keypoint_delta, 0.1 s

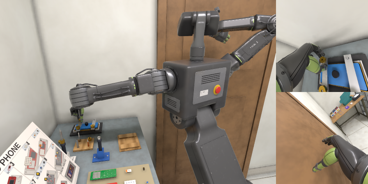R 515 -8 1128, 9 14 99, 97 20 -12, 96, tips 15 -12 123, 21 106 124, 4 106 125, -13 107 122, -28 104 102. L -403 517 995, 0 100 -2, 53 -2 -85, 32, tips 15 -24 124, 24 -70 125, 6 -71 125, -10 -41 64, -22 -39 57. Base. Camera 578, -1 32 95, 100 2 0

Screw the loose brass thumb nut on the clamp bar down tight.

R500500500500500500500500500 L499499500516501509486500495t500500500i500500500m500499500r500500502l500500501 B500500500
